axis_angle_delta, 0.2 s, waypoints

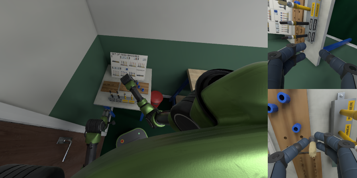R 558 -166 142, 2 0 -100, -86 51 -2, 12, tips 0 -16 145, 12 12 147, -12 14 147. L 350 93 193, 67 -33 -66, -60 29 -75, 26, tips 0 22 145, 12 -21 147, -12 -21 147. Base. Head -22 60. Camera 94 -25 924, 46 -19 -87, -38 -92 0

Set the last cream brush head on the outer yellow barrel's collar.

right position: -5.8 0.3 3.0; rotation: -0.13 -0.26 -0.96 1.6; gripper: 0.9; thumb: 0.0 0.2 0.0; index: 0.0 -0.1 -0.1; middle: 0.0 -0.2 -0.1
left position: 0.0 -0.1 0.0; gripper: 2.6; thumb: 0.0 0.0 0.0; index: 0.0 0.0 0.0; middle: 0.0 0.0 0.0
base: 0.0 0.0 0.0
head: 0.2 -0.1
